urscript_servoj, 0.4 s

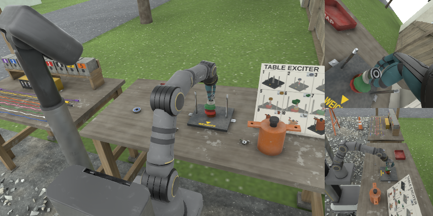R joints -3 22 -10 81 11 41 -11, 604 -23 956, 0 0 -100, 100 0 0, 30, tips 13 17 105, 20 59 105, 5 60 105. Torso joints 428. Base. Camera -332 -270 1532, 73 41 -54, 41 -90 -13
servoj([-0.0505, 0.3844, -0.1756, 1.4131, 0.1861, 0.7093, -0.1902])
rq_move(159)
set_thumb([0.013, 0.017, 0.105])
set_index([0.020, 0.059, 0.105])
set_middle([0.005, 0.060, 0.105])
set_torso([0.428])
set_base([0.000, 0.000, 0.0000])

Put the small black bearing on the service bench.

servoj([-0.1931, 0.3916, -0.2155, 1.2497, 0.0562, 0.8604, 0.0443])
rq_move(208)
set_thumb([0.014, 0.035, 0.100])
set_index([0.019, 0.051, 0.103])
set_middle([0.005, 0.050, 0.102])
